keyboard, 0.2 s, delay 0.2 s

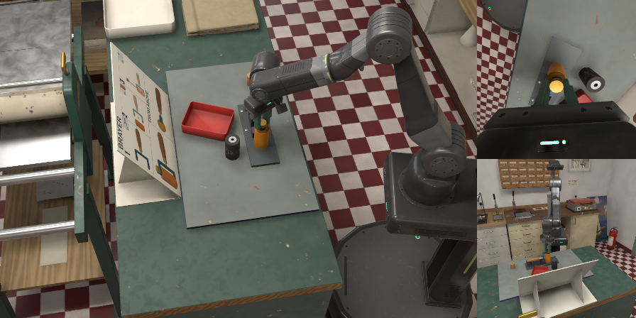R 86 1368 1177, 0 100 0, -79 0 -62, 26. Base. Camera 1492, 1 80 60, 100 -1 0

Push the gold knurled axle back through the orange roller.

> e24 x25
